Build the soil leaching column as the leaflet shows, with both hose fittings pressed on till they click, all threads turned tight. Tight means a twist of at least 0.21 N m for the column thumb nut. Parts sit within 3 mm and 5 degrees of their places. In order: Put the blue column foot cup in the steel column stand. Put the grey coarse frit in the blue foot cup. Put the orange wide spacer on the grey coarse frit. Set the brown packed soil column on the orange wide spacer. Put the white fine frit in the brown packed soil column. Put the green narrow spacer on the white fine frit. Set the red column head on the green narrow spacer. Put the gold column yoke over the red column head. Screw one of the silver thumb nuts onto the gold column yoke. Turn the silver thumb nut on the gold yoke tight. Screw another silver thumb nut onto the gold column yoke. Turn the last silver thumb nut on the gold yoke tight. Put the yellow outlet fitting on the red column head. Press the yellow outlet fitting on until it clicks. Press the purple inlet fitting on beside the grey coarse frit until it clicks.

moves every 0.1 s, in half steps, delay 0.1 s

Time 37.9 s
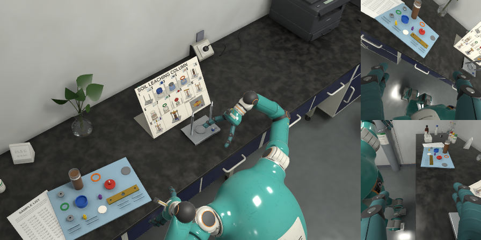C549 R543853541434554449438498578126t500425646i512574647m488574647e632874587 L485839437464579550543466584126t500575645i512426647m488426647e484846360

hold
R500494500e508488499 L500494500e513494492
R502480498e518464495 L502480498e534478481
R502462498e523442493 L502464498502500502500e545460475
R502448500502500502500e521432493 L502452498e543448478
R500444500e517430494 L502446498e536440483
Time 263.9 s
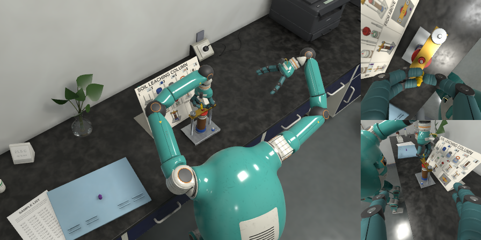C549 R607830608421555473467498594126t500425646i512574647m488574647e670846569 L528854587500600500593500463003t500512629i512495630m488488631e473811539

hold
L500500500502500500500
hold
hold
hold
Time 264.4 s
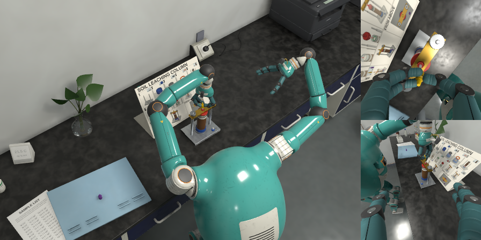C549 R607830608421555473467498594126t500425646i512574647m488574647e670846569 L529854588500600501592500462003t500512629i512495630m488488631e475811540

L500502502
L501506504
L503508506t500496498i500501499m500509494
L503508508
L501508508
L501510506500500498500
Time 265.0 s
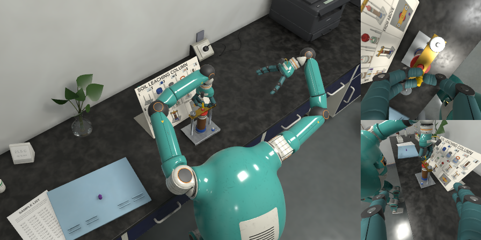C549 R607830608421555473467498594126t500425646i512574647m488574647e670846569 L530856590501600501593500462003t500512629i512495630m488489631e475813540

L500512502
L500512498
L500510498
L500510500
L500510500
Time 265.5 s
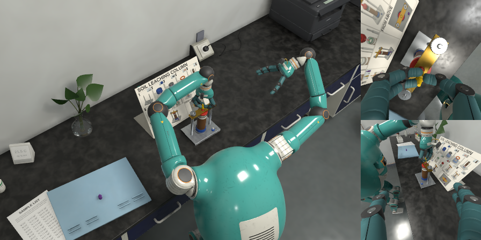C549 R607830608421555473467498594126t500425646i512574647m488574647e670846569 L530859590501600501593499462003t500512629i512495630m488489631e475814541

L500506500
hold
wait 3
L500504500t500492496i500503499m500511493
L500510500t500486492i500508496m500516490
L502516500t500482489i500511494m500519487
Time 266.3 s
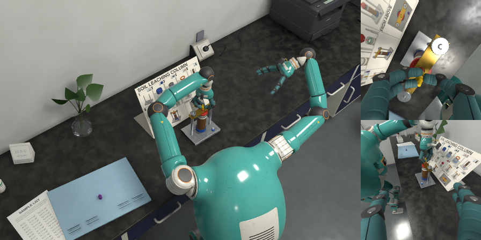C549 R607830608421555473467498594126t500425646i512574647m488574647e670846569 L530860590501600501593499462003t500512629i512495629m488489630e475815541

L502518502
L502518502t500483489i500507496
L501520504t500484490i500503499m500521486
L501522504
L501522504t500484489i500507495m500519492
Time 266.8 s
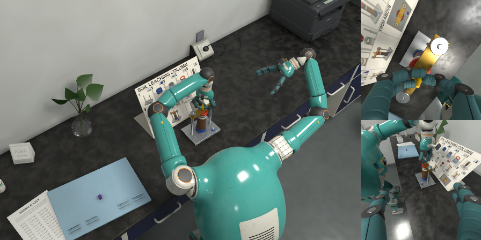C549 R607830608421555473467498594126t500425646i512574647m488574647e670846569 L530860590502600501593499462000t500510627i512501627m488487629e475815541

hold
L501524504
hold
hold
hold
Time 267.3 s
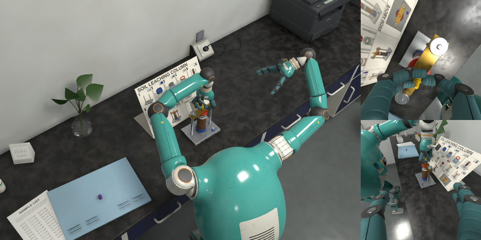C549 R607830607421555473467498594126t500425646i512574647m488574647e670846569 L530861590501600501593499462000t500509625i512502625m488486630e475815541

hold
L499524504
L499524506
L501524506
L501526508
L503526508
hold
hold
L503524508
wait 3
L503526508
hold
L505526509
hold
L508524511
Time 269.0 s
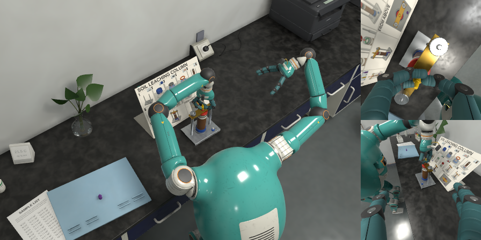C549 R607830607421555473467498594126t500425646i512574647m488574647e670846569 L531861590501600501593499462000t500508625i512503625m488486630e475815541

hold
L508526511
hold
L508524511
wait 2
L501510506
L501514508
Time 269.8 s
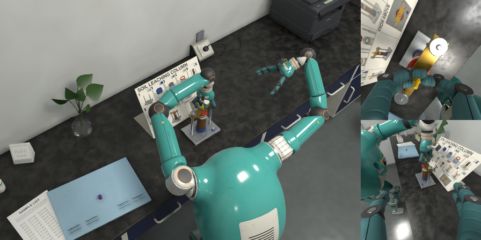C549 R607830607421555473467498594126t500425646i512574647m488574647e670846569 L531861590501600501593499462000t500508625i512503625m488486631e476815541

L501514506t500486492i500505497m500521489
L499510504
L497506505
L494504503
hold
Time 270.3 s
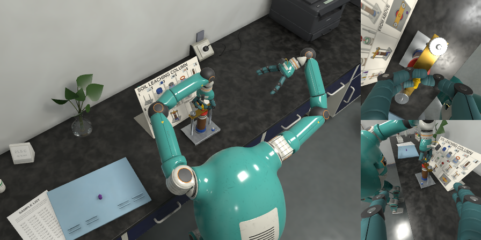C549 R607830608421555473467498594126t500425646i512574647m488574647e670846569 L531861590501600501592499462000t500508626i512503626m488486632e475815541

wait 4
L498500500
hold
Lt500485490i500506496m500522487
L498502502
L500500500
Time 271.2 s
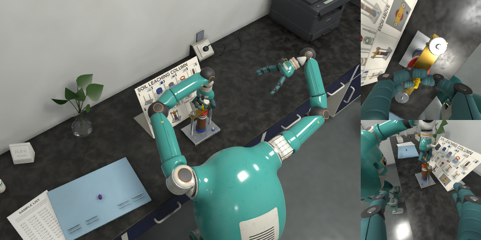C549 R607830608421555473467498594126t500425646i512574647m488574647e670846569 L531860589501600501592499462000t500507626i512503626m488487632e475815541

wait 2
Lt500486490i500505496
Li500506495
Lt500493496i500502498m500511495
Lt500502500i500499500m500501500
Lt500503500i500497500m500499500
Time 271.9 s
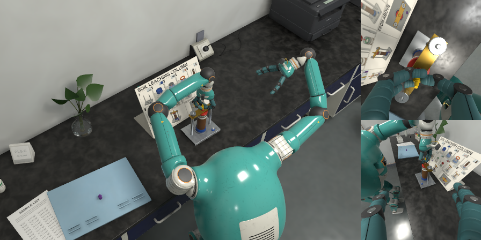C549 R607830608421555473467498594126t500425646i512574647m488574647e670846569 L531860589501600501593499462000t500507627i512503626m488487632e475815541

Lt500505500i500495500m500498499
Lt500506500i500493500m500497499
Lt500510502i500483502m500493499
Lt500510502i500479504m500491498
Li500475505m500491498
